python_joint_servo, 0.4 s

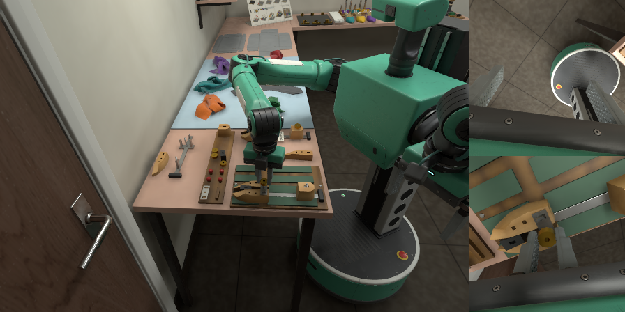R joints 103 11 -92 90 -78 90 -151, 554 53 899, 1 1 -100, -76 65 0, 22. L joints 149 73 -114 117 120 -112 46, 398 399 1058, 0 0 -100, 0 -100 0, 110. Torso joints 454. Base. Camera 828 599 1492, -25 -74 -63, -93 37 -7
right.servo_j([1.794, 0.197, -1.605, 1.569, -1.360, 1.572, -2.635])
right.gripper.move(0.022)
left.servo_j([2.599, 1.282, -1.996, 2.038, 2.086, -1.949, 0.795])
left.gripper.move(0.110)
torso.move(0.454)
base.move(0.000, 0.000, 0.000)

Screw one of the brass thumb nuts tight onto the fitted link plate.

right.servo_j([1.806, 0.195, -1.594, 1.561, -1.346, 1.588, -2.639])
right.gripper.move(0.000)
left.servo_j([2.602, 1.282, -1.994, 2.039, 2.088, -1.951, 0.797])
